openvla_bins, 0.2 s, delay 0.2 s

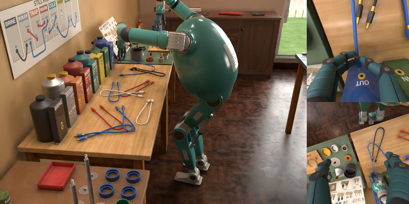R 51 -534 2196, 2 89 45, -37 43 -82, 126, tips 0 -75 146, 12 74 147, -12 74 147. L -235 -316 2287, -5 88 46, -32 43 -85, 7, tips 0 12 144, 12 -13 146, -12 -12 147. Base. Camera 821, -2 -89 -45

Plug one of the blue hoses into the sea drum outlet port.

128 128 128 128 128 128 255 128 128 128 128 128 128 128 128 128 128 129 128 128 128 128 0 128 128 128 128 128 128 128 128 128 128 128 128
